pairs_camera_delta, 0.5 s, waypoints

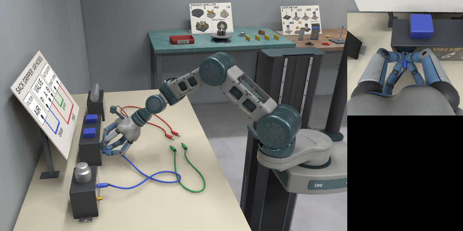R -260 124 1280, -75 64 18, 34 13 93, 16, tips 0 -15 155, 14 0 155, 0 20 156, -21 0 156. Base. Camera 747, 0 -89 -45

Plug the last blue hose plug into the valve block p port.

position x=+22 y=+0 z=+5 rotation rx=-2.7 ry=-7.5 rz=+16.6 grip=+8 thumb thumb_x=+0 thumb_y=-3 thumb_z=+3 index index_x=+5 index_y=+0 index_z=+3 middle middle_x=+0 middle_y=+4 middle_z=+1 ring ring_x=-4 ring_y=+0 ring_z=+1 | base forward=+1 left=+0 turn_left=+0.0
